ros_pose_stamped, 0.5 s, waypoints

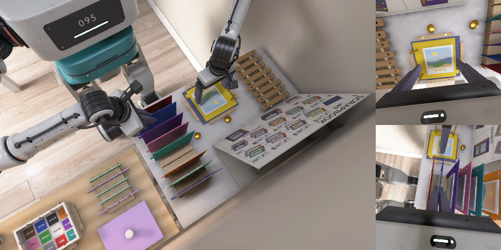R 383 19 127, 2 43 -90, 100 -6 -1, 5. L 393 276 56, 0 -1 -100, -3 -100 0, 116. Base. Camera 664 -62 859, -25 22 -94, 57 82 4
right_pose: {position: {x: 0.3830, y: 0.0190, z: 0.1272}, orientation: {x: -0.709, y: -0.669, z: -0.158, w: 0.156}}
right_gripper: {position: 0.0049}
left_pose: {position: {x: 0.3931, y: 0.2763, z: 0.0562}, orientation: {x: 1.000, y: -0.014, z: 0.001, w: 0.002}}
left_gripper: {position: 0.1158}
base: {forward: 0.0000, left: 0.0000, turn_left: 0.000}

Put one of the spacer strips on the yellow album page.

right_pose: {position: {x: 0.3831, y: 0.0189, z: 0.1776}, orientation: {x: -0.710, y: -0.669, z: -0.161, w: 0.154}}
right_gripper: {position: 0.0000}
left_pose: {position: {x: 0.3653, y: 0.3591, z: 0.0877}, orientation: {x: 0.962, y: 0.267, z: 0.019, w: 0.055}}
left_gripper: {position: 0.0725}
base: {forward: -0.0002, left: 0.0000, turn_left: 0.000}
